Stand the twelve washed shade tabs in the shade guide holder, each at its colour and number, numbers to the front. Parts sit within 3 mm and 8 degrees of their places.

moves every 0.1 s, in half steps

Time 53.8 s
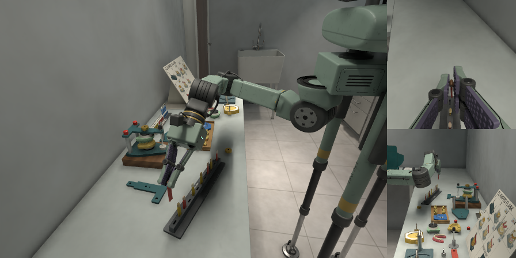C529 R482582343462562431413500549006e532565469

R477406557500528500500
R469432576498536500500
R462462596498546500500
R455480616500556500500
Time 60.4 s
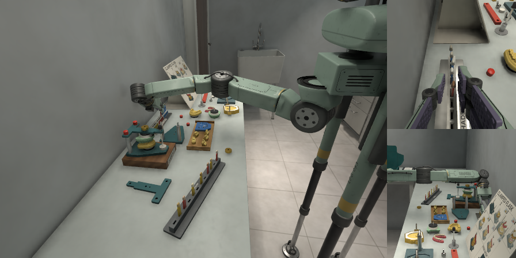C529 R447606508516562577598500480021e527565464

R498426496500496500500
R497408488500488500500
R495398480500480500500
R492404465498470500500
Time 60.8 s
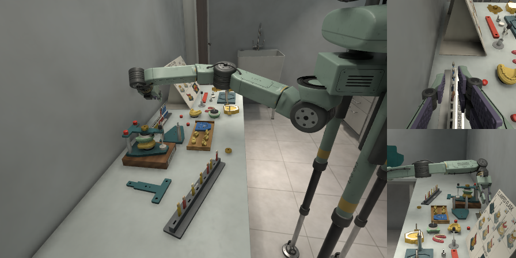C529 R446591506511562578599500486021e530554465

R491422453498458500500
R492448439500446500500
R496472428500436500500
R501488414498428500500
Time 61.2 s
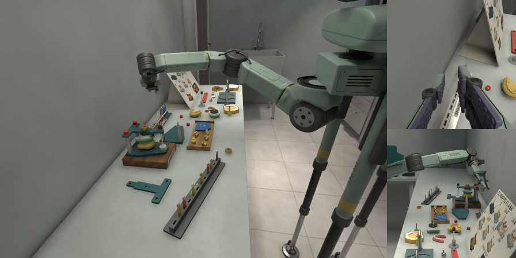C529 R444576493479562576597500526021e543545473

R509496410498426498500e583496555
R518500407498426498500e583508553
R524504403496424498500
R534504400496424498500
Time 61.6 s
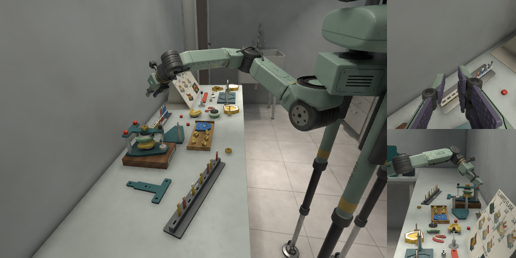C529 R448575473444563554569500572021e561545484

R542502396498424498500
R548500397498426500500
R557502391498422498500
R565500390498424498500
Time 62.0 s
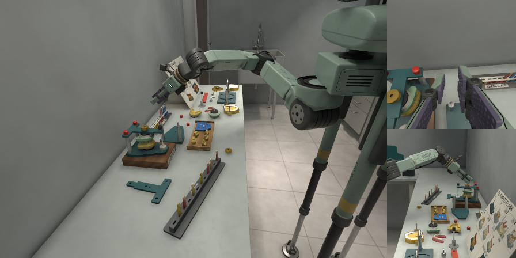C529 R457575454426563522528499596021e577552492

R573502384498422498500
R581508381498422498500
R585516381498424498500
R596532375498424498500
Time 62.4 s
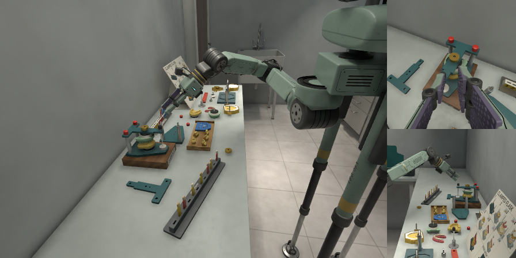C529 R475576426428565475466499594021e587564495

R604550374498424496500
R601570380498428496500
R597582390498434498500
R584578409498446498500
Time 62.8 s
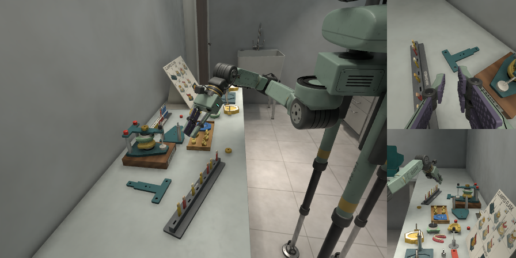C529 R497590401450566443425499566021e587581496

R568566428498458498500
R545546451500472498500
R528528470500484498500
R513514487500492498500
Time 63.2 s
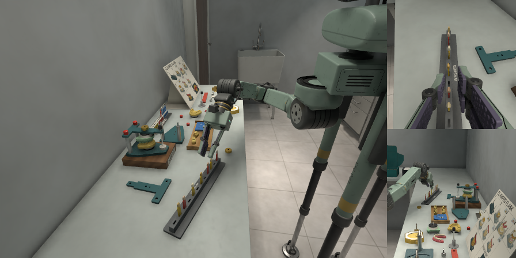C529 R508600390464566434412499547021e585590495

hold
R500500500
hold
R500502500
R498512500
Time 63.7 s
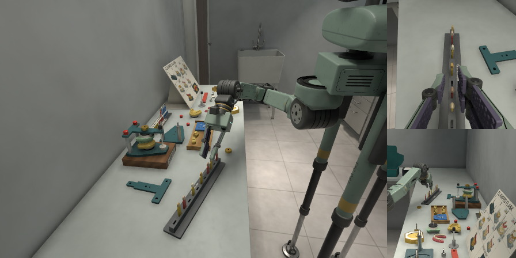C529 R508601389465566433411500546021e585591495

R498524500
R498532500
R500534500
R500528500
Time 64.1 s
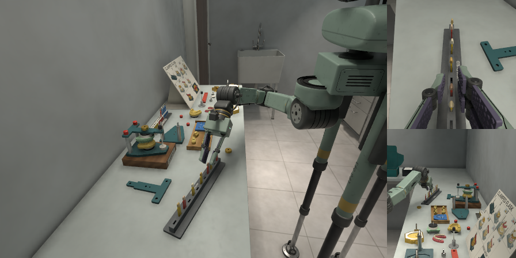C529 R508607389465566433411500546021e586594494

R500520500500500500480
R500510500
hold
hold
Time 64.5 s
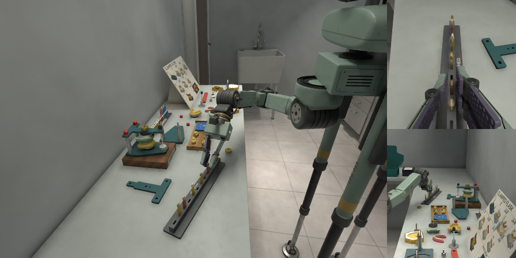C529 R508610389465566433411500546014e587596494

hold
hold
hold
hold
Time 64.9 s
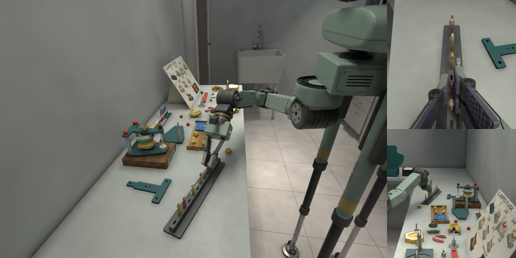C529 R508610389465566433411500546007e587596494

hold
R500490500
R500474500
R500452500
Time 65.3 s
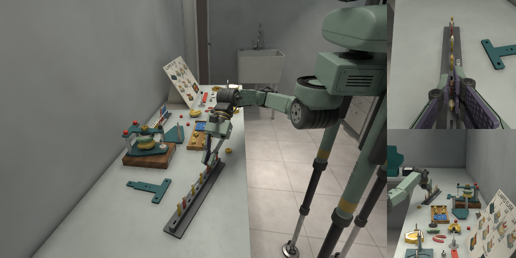C529 R508607389465566433411500546006e586594494

R500426500
R500402500
R498386502
R489382509498504500500
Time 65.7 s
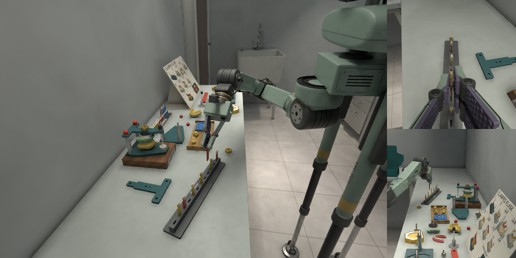C529 R508588389465566434411500546006e581582495

R477388519498512500500
R456408539498522500500
R434434560500534500500
R409460585500548502500
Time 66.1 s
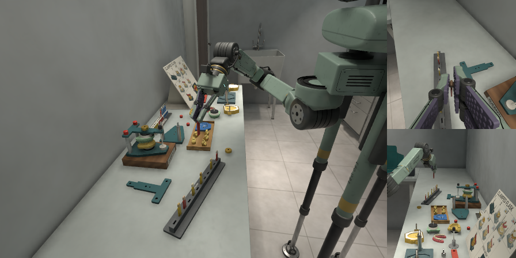C529 R499568397456566439419501559006e580568495

R390480604500560502500
R381494621500570502500e522446495
R380500629500578502500e511436489
R384502631502582502500
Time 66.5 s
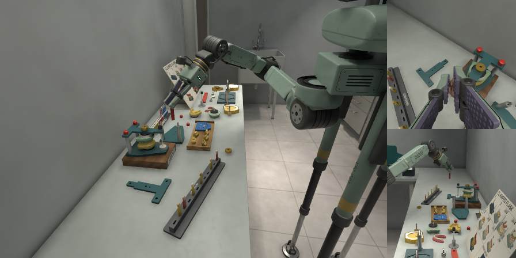C529 R475566421433566466456501590006e583557494

R394500628502582500500
R407500623502580502500e462436472
R415500621502582502500e439466474
R427500614502580502500e419492475
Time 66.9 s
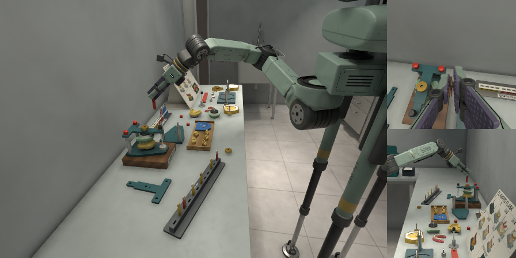C529 R457566444425566503505500600006e575544488

R437502610502582500500e414492469
R450502607502582500500e410500465
R458500606502582502500e406502456
R470504600502582500500
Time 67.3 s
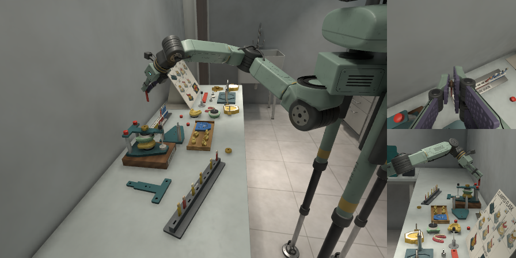C529 R444566467439566544559501581006e556544481

R482502595502580500500
R492502594502580500500
R501510588502578500500
R511526579502574500500
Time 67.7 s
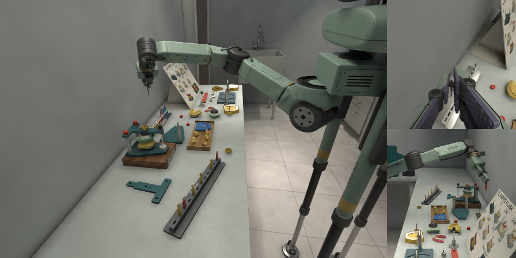C529 R441566489478567571596500529006e540543469

R518544569502566500500
R519564555504554500500
R519584543502542498500
R514598527502528498500
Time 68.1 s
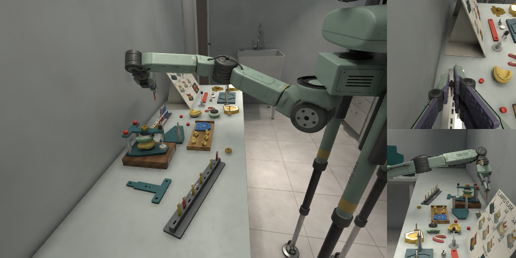C529 R445579501509566575599500488006e529551461

R509598517500516500500
R504588506500508500500
R502570502
R500548498
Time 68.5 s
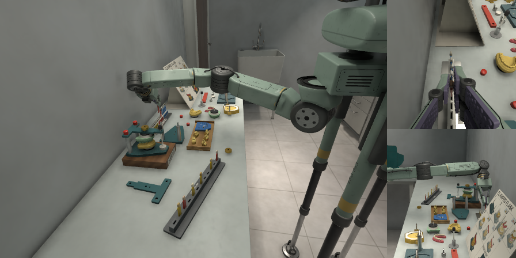C529 R446597504515565574598500480006e527560462

R500530500
R500512500
hold
hold
